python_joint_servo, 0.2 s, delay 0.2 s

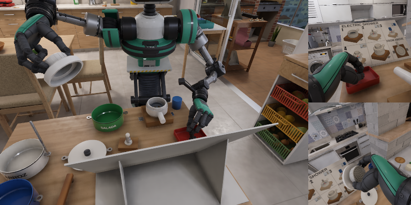R joints 144 64 -118 96 86 -47 92, 639 -277 344, 46 62 -64, 80 -60 -1, 50, tips 14 14 124, 24 79 125, 6 80 125, -10 43 56, -22 42 51. L joints 26 39 -33 112 0 -34 75, 600 108 44, 55 -49 -68, -83 -19 -53, 8, tips 14 -34 124, 24 -56 125, 6 -60 125, -10 -43 56, -22 -42 51. Torso joints 227. Base. Camera 1049 -90 508, -80 10 -59, 11 99 2
right.servo_j([2.515, 1.119, -2.066, 1.674, 1.505, -0.818, 1.601])
right.gripper.move(0.050)
right.move_thumb(0.014, 0.014, 0.124)
right.move_index(0.024, 0.079, 0.125)
right.move_middle(0.006, 0.080, 0.125)
right.move_ring(-0.010, 0.043, 0.056)
right.move_little(-0.022, 0.042, 0.051)
left.servo_j([0.446, 0.673, -0.569, 1.956, -0.008, -0.591, 1.303])
left.gripper.move(0.008)
left.move_thumb(0.014, -0.034, 0.124)
left.move_index(0.024, -0.056, 0.125)
left.move_middle(0.006, -0.060, 0.125)
left.move_ring(-0.010, -0.043, 0.056)
left.move_little(-0.022, -0.042, 0.051)
torso.move(0.227)
base.move(0.000, 0.000, 0.000)

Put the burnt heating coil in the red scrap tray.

right.servo_j([2.515, 1.119, -2.066, 1.674, 1.504, -0.817, 1.601])
right.gripper.move(0.036)
right.move_thumb(0.016, 0.041, 0.119)
right.move_index(0.023, 0.067, 0.123)
right.move_middle(0.005, 0.067, 0.122)
right.move_ring(-0.011, 0.042, 0.056)
right.move_little(-0.021, 0.041, 0.052)
left.gripper.move(0.007)
left.move_thumb(0.014, -0.033, 0.124)
left.move_index(0.024, -0.057, 0.125)
left.move_middle(0.006, -0.061, 0.125)
left.move_ring(-0.010, -0.043, 0.055)
